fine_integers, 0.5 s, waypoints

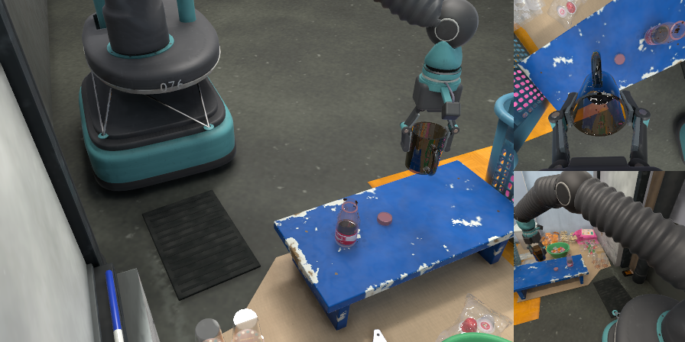R 688 442 307, 7 -3 -100, -40 -92 0, 64. Camera 1245 -101 836, -73 25 -63, 35 93 -3
68776,44162,30744,30572,-6359,1187,6388

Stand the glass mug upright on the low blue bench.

67772,47093,22148,30873,-5437,75,5411
